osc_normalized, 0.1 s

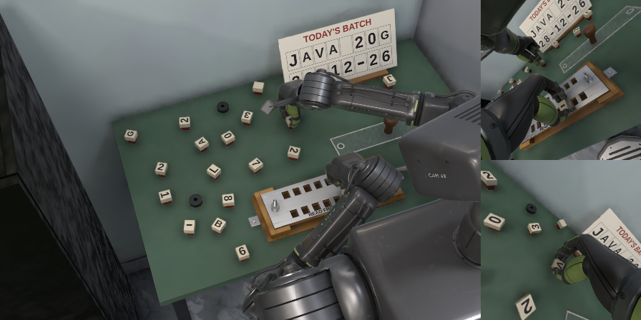R 620 4 35, 0 -1 -100, 100 1 0, 17, tips 16 31 124, 24 64 125, 7 63 126, -9 40 58, -21 39 53. L 381 -38 48, 0 1 -100, -100 3 0, 21, tips 15 -28 124, 24 -63 126, 6 -63 125, -10 -43 56, -22 -41 51. Base. Camera -216 355 1130, 57 -15 -81, -32 -95 -5

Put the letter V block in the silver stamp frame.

[0.000, 0.000, 0.000, 0.000, 0.000, 0.000, 0.94, 0.000, 0.000, 0.000, 0.000, 0.000, 0.000, 0.000, 0.000, 0.000, 0.000, 0.000, 0.000, 0.000, 0.000, 0.000, 0.000, 0.000, 0.000, 0.000, 0.000, 0.000, 0.58, 0.000, 0.019, 0.003, 0.000, -0.013, 0.003, 0.000, -0.013, 0.003, 0.000, 0.000, 0.000, 0.000, 0.000, 0.000, 0.000, 0.000, 0.000]
